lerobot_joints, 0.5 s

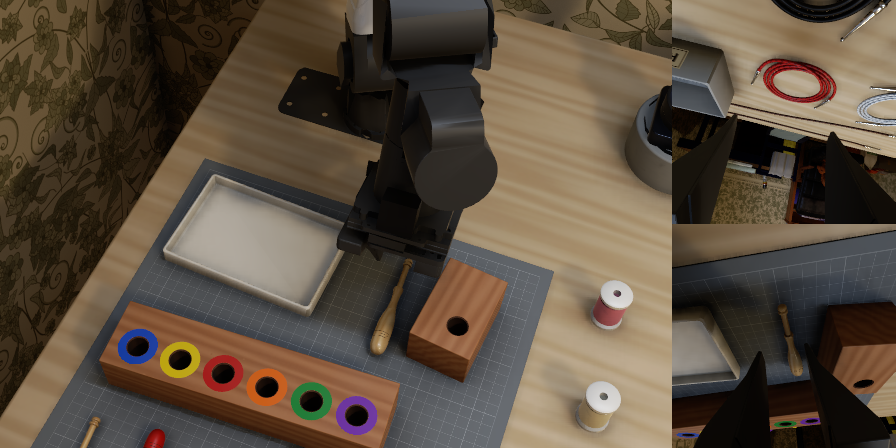R joints 29 -23 140 45 100 24, 242 -212 43, 35 0 -94, -5 100 -2, 34. L joints -2 -33 139 36 87 3, 306 299 100, 63 -2 -78, -4 100 -7, 75. Camera 697 -106 756, -53 -20 -82, -36 93 1
{"right_j1.pos": 28.8, "right_j2.pos": -22.7, "right_j3.pos": 139.7, "right_j4.pos": 44.7, "right_j5.pos": 99.6, "right_j6.pos": 24.1, "right_grip.pos": 45, "left_j1.pos": -2.0, "left_j2.pos": -33.4, "left_j3.pos": 138.6, "left_j4.pos": 35.9, "left_j5.pos": 87.3, "left_j6.pos": 2.8, "left_grip.pos": 100}

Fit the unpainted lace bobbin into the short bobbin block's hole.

{"right_j1.pos": 29.8, "right_j2.pos": -19.9, "right_j3.pos": 145.2, "right_j4.pos": 36.4, "right_j5.pos": 100.1, "right_j6.pos": 25.9, "right_grip.pos": 45, "left_j1.pos": -2.0, "left_j2.pos": -33.4, "left_j3.pos": 138.6, "left_j4.pos": 35.9, "left_j5.pos": 87.3, "left_j6.pos": 2.8, "left_grip.pos": 100}
